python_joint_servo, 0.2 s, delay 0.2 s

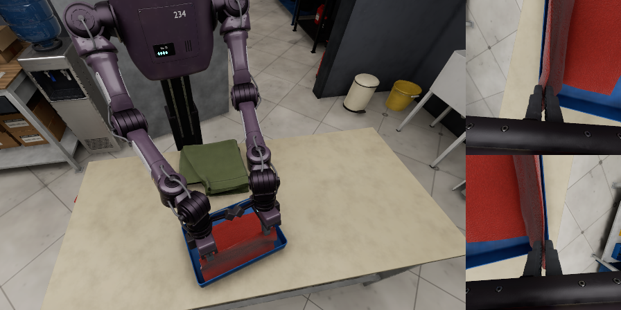R joints 37 -2 -19 53 -13 -71 -60, 675 -91 163, 31 1 -95, 95 2 31, 5. L joints 34 -4 -16 56 -2 -73 -69, 671 104 163, 31 1 -95, -95 -3 -31, 4. Torso joints 920. Base. Camera 881 -96 867, -60 24 -77, 38 93 0
right.servo_j([0.647, -0.041, -0.325, 0.923, -0.232, -1.233, -1.054])
right.gripper.move(0.005)
left.servo_j([0.601, -0.063, -0.287, 0.977, -0.043, -1.267, -1.211])
left.gripper.move(0.004)
torso.move(0.920)
base.move(0.000, 0.000, 0.000)

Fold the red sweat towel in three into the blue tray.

right.servo_j([0.601, -0.029, -0.333, 0.977, -0.234, -1.240, -1.044])
right.gripper.move(0.007)
left.servo_j([0.553, -0.066, -0.291, 1.026, 0.001, -1.275, -1.249])
left.gripper.move(0.000)
